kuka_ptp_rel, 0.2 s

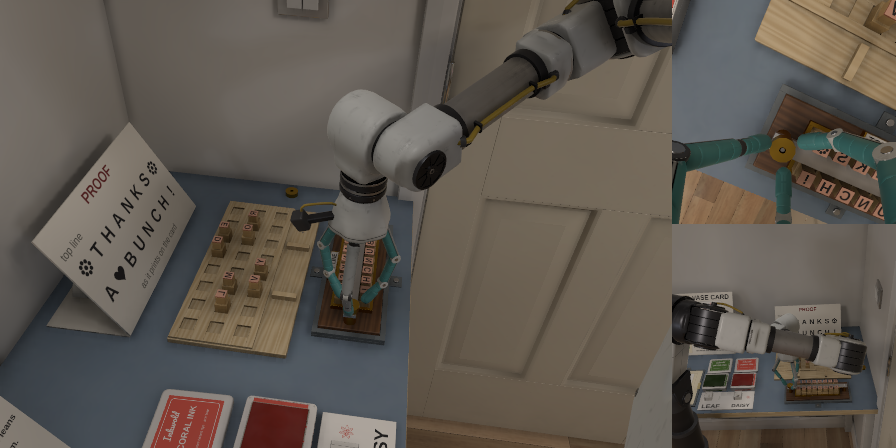R joints 52 66 -88 130 55 -76 141, 381 -261 64, 0 0 -100, 31 -95 0, 29, tips 0 -20 199, 18 11 199, -19 10 200. Torso joints 488. Base. Camera 138 265 691, 36 -68 -64, -86 -50 5

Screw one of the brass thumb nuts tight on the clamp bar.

PTP_REL {A1 3.34, A2 0.21, A3 -3.61, A4 0.03, A5 0.62, A6 1.31, A7 -23.72}
GRIP(29.9)
SET_index({index_x 1.3, index_y 0.2, index_z 0.9})
SET_torso({t1 -0.9})
